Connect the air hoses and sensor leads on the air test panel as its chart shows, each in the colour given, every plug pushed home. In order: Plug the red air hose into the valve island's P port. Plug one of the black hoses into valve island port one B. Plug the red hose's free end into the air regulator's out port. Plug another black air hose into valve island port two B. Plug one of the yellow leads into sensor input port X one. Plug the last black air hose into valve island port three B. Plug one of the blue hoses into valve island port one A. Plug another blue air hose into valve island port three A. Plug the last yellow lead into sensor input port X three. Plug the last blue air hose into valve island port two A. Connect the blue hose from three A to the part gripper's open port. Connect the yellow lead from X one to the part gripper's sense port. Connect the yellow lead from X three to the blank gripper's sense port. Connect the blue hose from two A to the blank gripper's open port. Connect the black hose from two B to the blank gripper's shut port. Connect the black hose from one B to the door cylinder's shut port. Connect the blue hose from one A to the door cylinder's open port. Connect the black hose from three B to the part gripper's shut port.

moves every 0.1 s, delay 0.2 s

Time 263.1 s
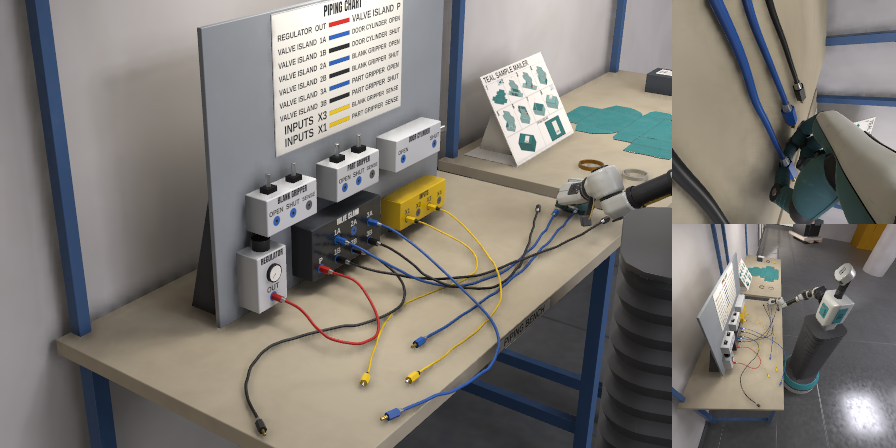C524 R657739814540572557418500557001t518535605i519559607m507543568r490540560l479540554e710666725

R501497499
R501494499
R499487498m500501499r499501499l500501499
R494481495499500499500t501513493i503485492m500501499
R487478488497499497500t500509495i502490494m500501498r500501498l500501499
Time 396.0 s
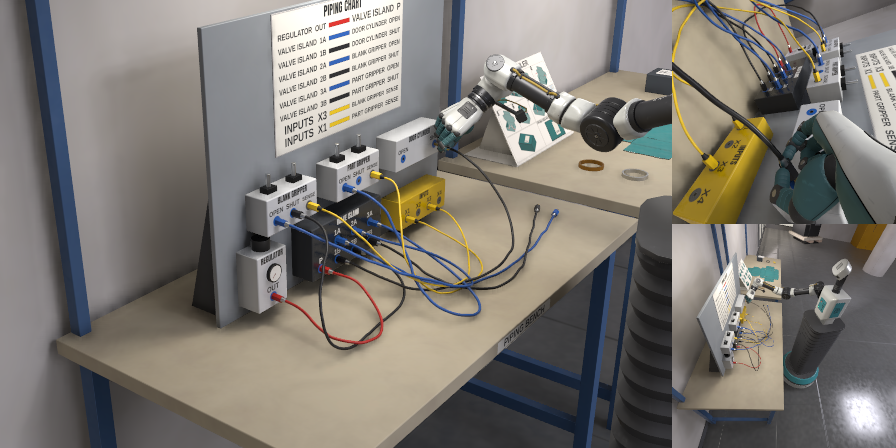C524 R564688794455585527442495418002t518534606i518558607m507545563r490543555l478542551e650655743

R500498499t500508496
Rt500507497
Rt500509496i502491495
Rt500511494i502489493
Rt501513493i503487492
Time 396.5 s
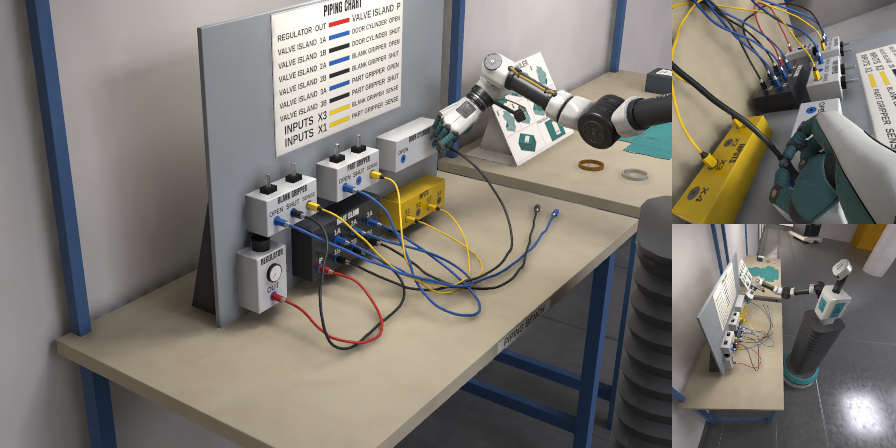C524 R563687794455585527442495418002t518534606i518558607m507545563r490543555l478542551e648653743

R500498499501500501500t501514493i503486491
R501498499503500505500t501512494i503487492
R501497500506501509500t500510495i502489493
R502497500508501511500t500508496i502490494
R501496500509501512500t500506498i502492496
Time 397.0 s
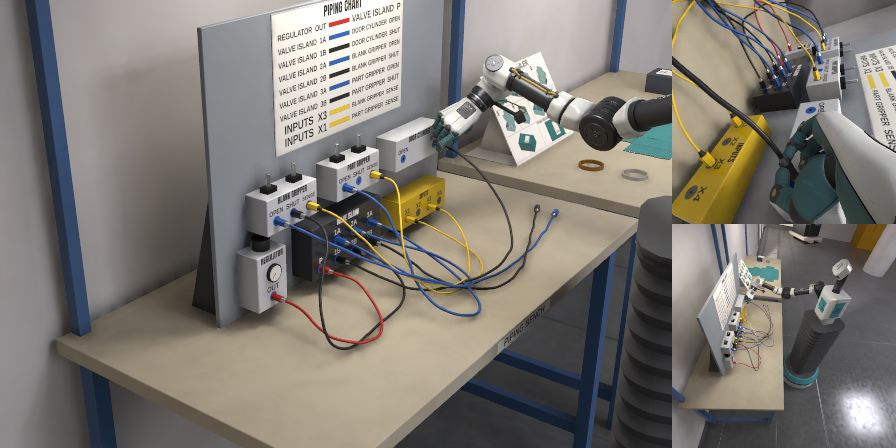C524 R563687794452583529443495418002t518534605i518558607m507545563r490543555l478542551e649654743

R501497499509502512500i502492495
R501496499509502512500
R500496498509502512500i501493496
R500496499508501511500t499504498i500494497
R500496499502501504500t499505498
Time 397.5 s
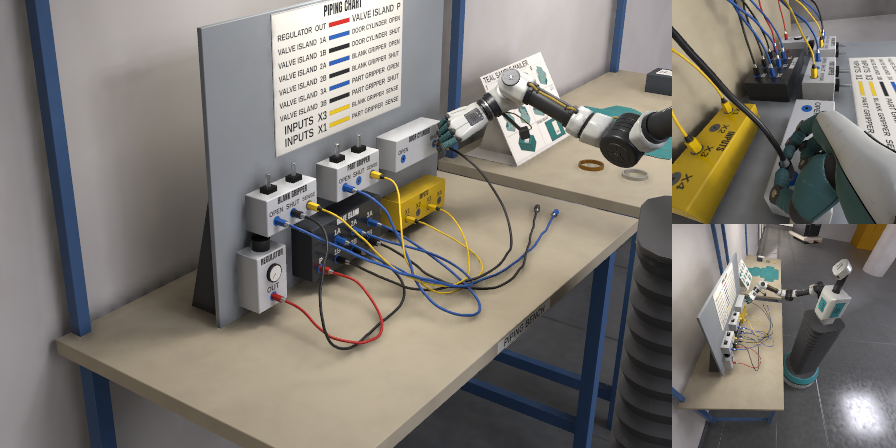C524 R563687795439568541441496419003t518534606i519558607m507545563r490543555l478542551e661664743

R500496500496500496500i501494496
R499497499495500494500
R499498499t500506497
Ri501494497
hold
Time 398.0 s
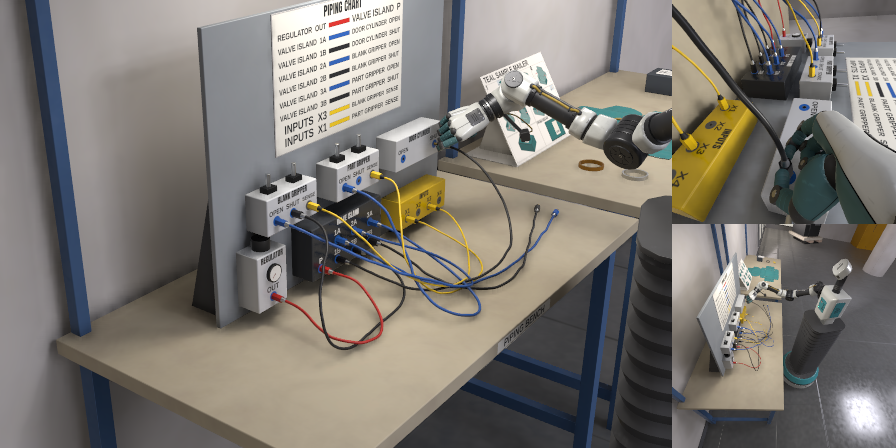C524 R563686795438566542441495420003t517533606i519558607m507545563r490543555l478542551e663665743

hold
hold
hold
R500497499500498500500
R500497499500496500500t501512494i502488494m500499501r500499502l501500501
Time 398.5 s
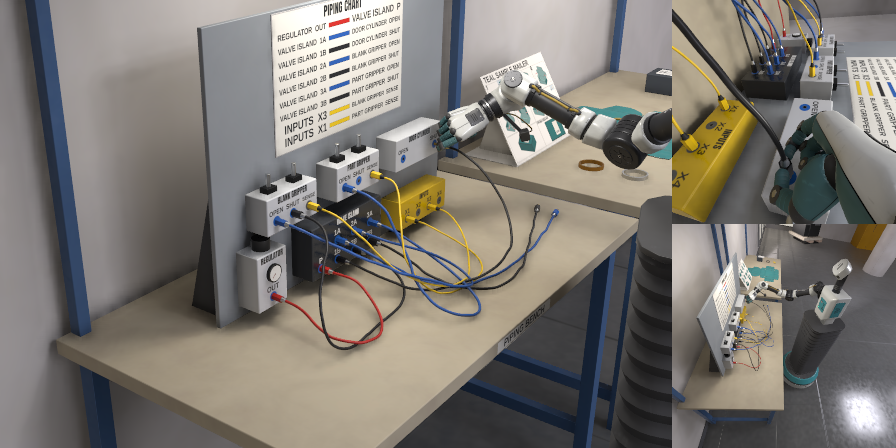C524 R563686795438567542441495420003t517533606i519558607m507545563r490543555l478542551e663665743

R500497500500495500500t502520488i504481488
R499498500500495499500t503524484i504478484m500500501r500500501
R498497501500496500500t503526483i504477483m500501500
R497497501500497500500r500500499
Rt502526482m500500499l500500499
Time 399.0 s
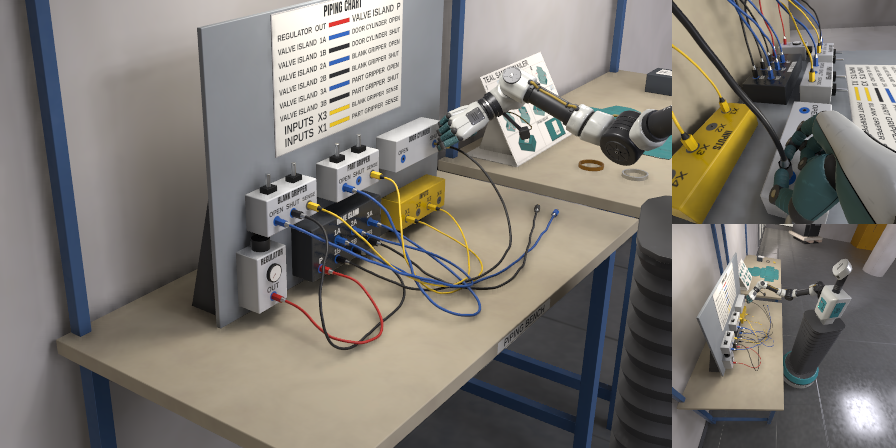C524 R562686795436567538446495416003t518533607i519558607m507545564r490543557l479542552e661663744

hold
hold
hold
hold
hold
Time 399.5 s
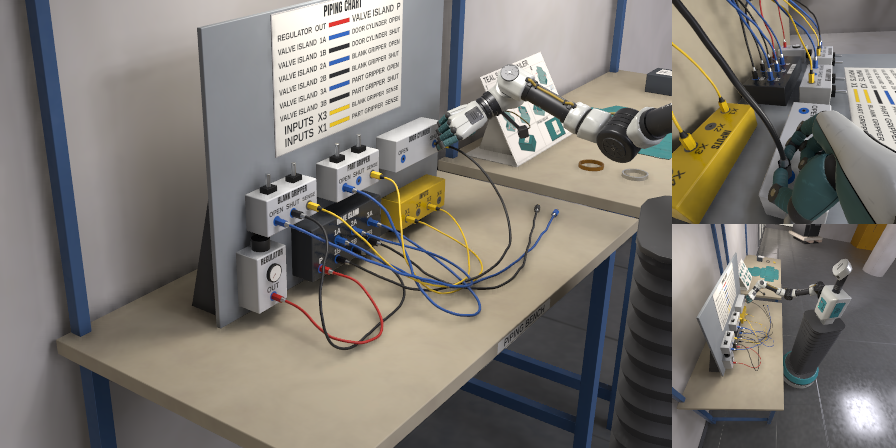C524 R562686795435567536447495415003t519534607i519558607m507545563r490543556l478542551e660662744

hold
hold
R498498500500501500500
R496497501500502500500
R495496502
R494496504
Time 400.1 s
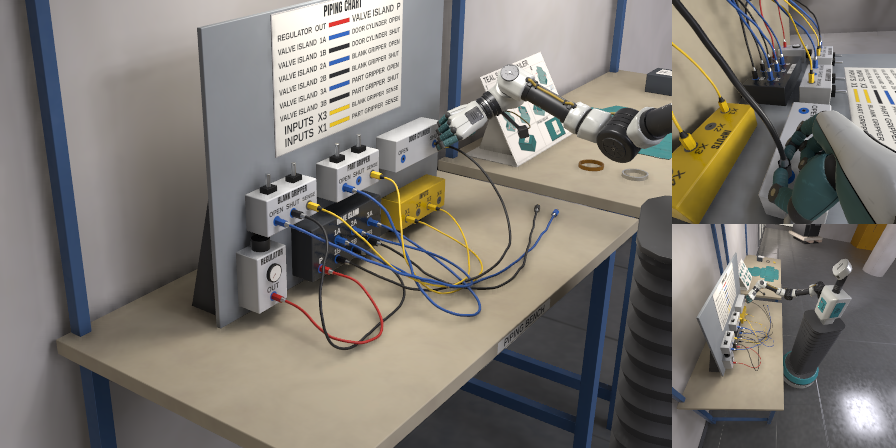C524 R562686795435567537447495415003t519534607i519558607m507545563r490543556l478542551e659662744

R493497505
R492497506500499500500
R492497506
R493496506500499500500
R493496506501499500500
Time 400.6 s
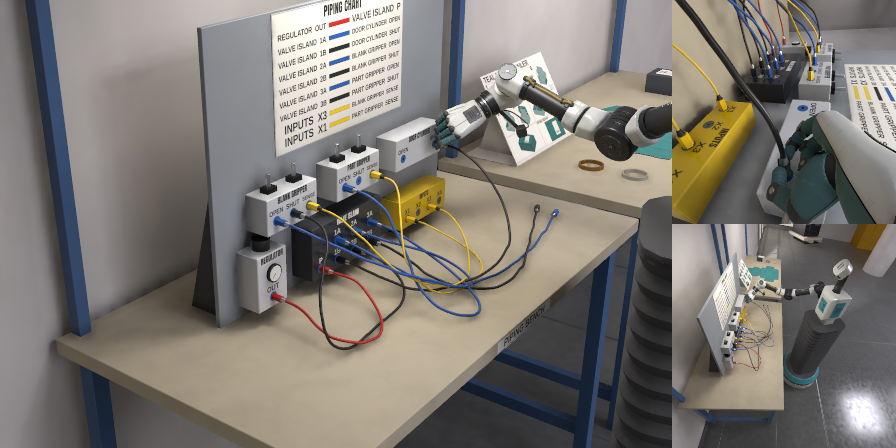C524 R561685796436567537446495416002t521534606i519558607m507545563r490543556l478542551e657660744

R493496506
R493496505
hold
hold
hold
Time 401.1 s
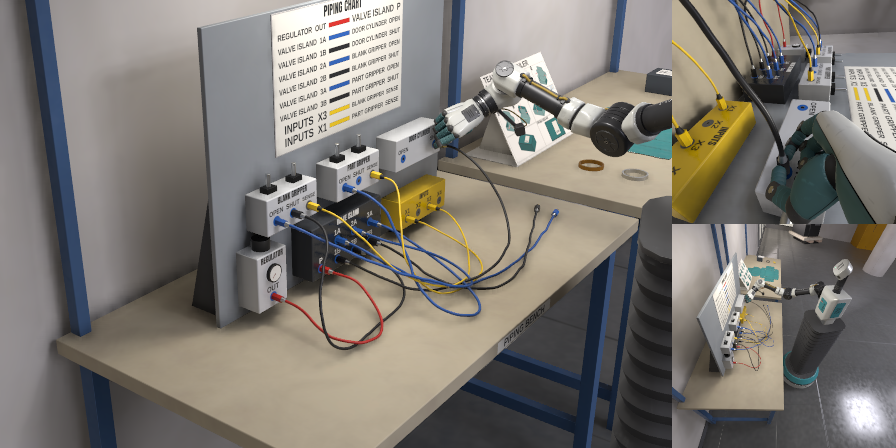C524 R560685797435567536448495415002t522534606i519558607m507545563r490543556l478542551e654658744

R499496501
R501497498
R504498496
R505498495500499500500
R505498494t499524483i505478483r499501499
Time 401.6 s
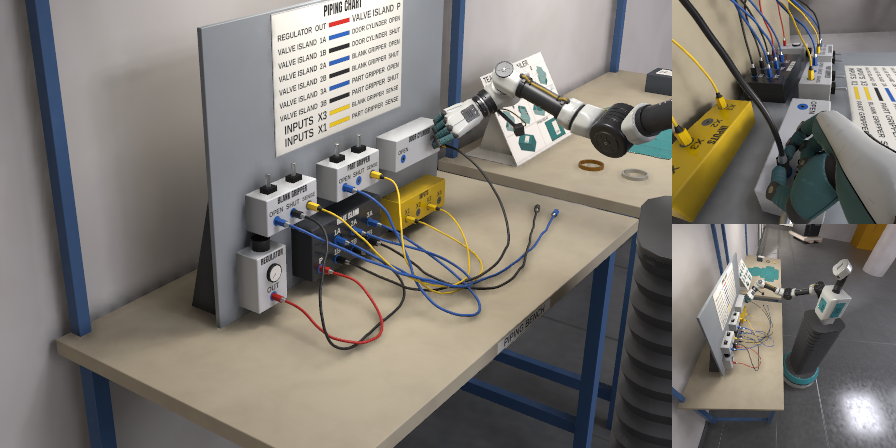C524 R560685797435567536448495415002t522534607i519558608m507545563r490543556l478542551e655659744

Ri505477483
Rt501525481i506476481
hold
hold
R502497497500500500500
